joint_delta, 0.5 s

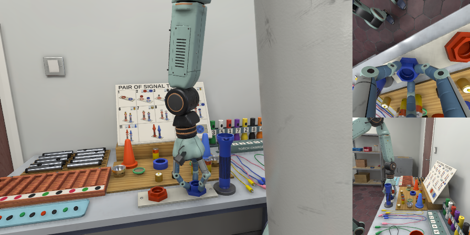R joints -5 40 122 -28 13 15, 366 9 36, -3 -10 -99, 96 28 -6, 36, tips 0 -31 147, 14 8 146, -27 15 146. Torso joints 272. Base. Camera -134 303 351, 88 -43 -19, -45 -89 -3

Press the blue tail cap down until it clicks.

R500500500500500500531t500491500i521512500m492505500 B500500500
